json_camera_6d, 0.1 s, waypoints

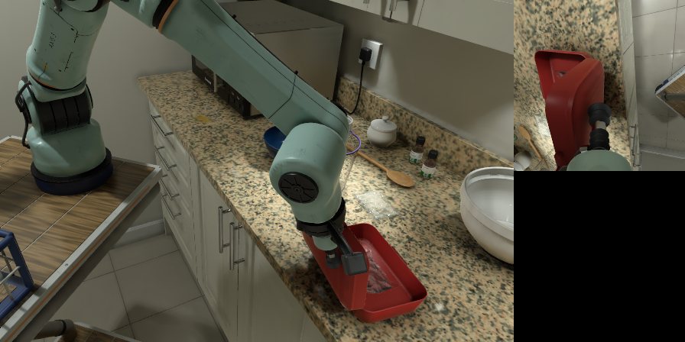R 119 141 596, 28 74 61, -81 52 -26, 40. Camera 592, 4 -83 -55
{"arm": {"position": [0.119, 0.141, 0.596], "rotation": [0.511, 0.421, -0.749, -0.812, 0.523, -0.259], "gripper": 0.040}}

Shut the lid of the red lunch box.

{"arm": {"position": [0.184, 0.120, 0.638], "rotation": [0.512, 0.439, -0.738, -0.832, 0.467, -0.299], "gripper": 0.040}}
